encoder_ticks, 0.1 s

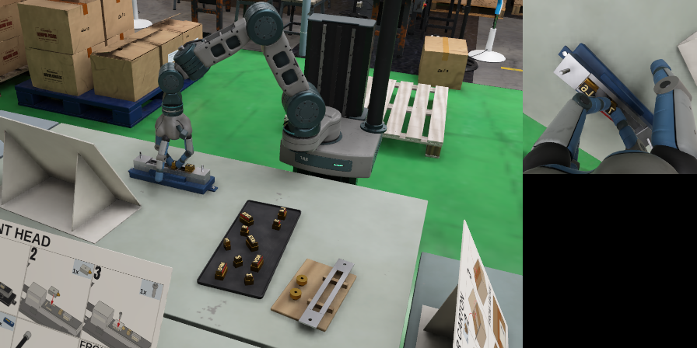R joints 7 57 20 108 0 52 27, 387 -358 917, 0 0 -100, -3 -100 0, 6, tips 0 -11 157, 97 0 156, 0 14 157, -98 0 155. Torso joints 582. Base. Camera 1657 306 1703, -83 -26 -50, -32 95 4
2132,2694,2280,3274,2051,2636,2359,6,0,-11,157,97,0,156,0,14,157,-98,0,155,582,0,0,2048

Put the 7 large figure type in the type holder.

2131,2694,2279,3274,2051,2636,2359,0,0,-8,156,97,0,156,0,10,154,-98,0,156,582,0,0,2048
